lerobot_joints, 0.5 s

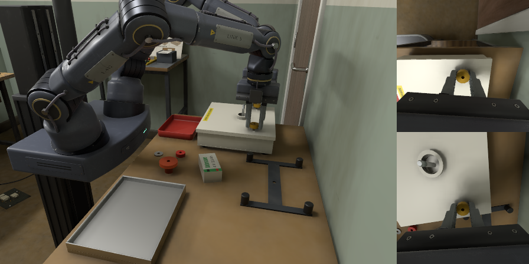R joints -6 54 29 66 -42 78 -44, 569 -42 938, 0 0 -100, 99 -10 0, 25. L joints -27 48 -29 72 1 67 90, 571 141 937, 0 0 -100, 99 -10 0, 26. Torso joints 480. Base. Camera 572 -795 1254, -20 88 -43, 97 22 1
{"right_j1.pos": -6.1, "right_j2.pos": 54.5, "right_j3.pos": 29.0, "right_j4.pos": 65.6, "right_j5.pos": -42.1, "right_j6.pos": 78.0, "right_j7.pos": -44.0, "right_grip.pos": 23, "left_j1.pos": -27.2, "left_j2.pos": 47.6, "left_j3.pos": -28.6, "left_j4.pos": 71.6, "left_j5.pos": 0.9, "left_j6.pos": 66.7, "left_j7.pos": 90.2, "left_grip.pos": 24, "t1.pos": 480.2, "forward.pos": 0.0, "left.pos": 0.0, "turn_left.pos": 0.0}

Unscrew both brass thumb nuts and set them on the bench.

{"right_j1.pos": -2.9, "right_j2.pos": 56.1, "right_j3.pos": 36.1, "right_j4.pos": 65.5, "right_j5.pos": -47.7, "right_j6.pos": 80.8, "right_j7.pos": -89.0, "right_grip.pos": 0, "left_j1.pos": -32.6, "left_j2.pos": 50.4, "left_j3.pos": -39.4, "left_j4.pos": 71.2, "left_j5.pos": 10.2, "left_j6.pos": 67.7, "left_j7.pos": 132.2, "left_grip.pos": 0, "t1.pos": 479.8, "forward.pos": 0.0, "left.pos": 0.1, "turn_left.pos": 0.0}
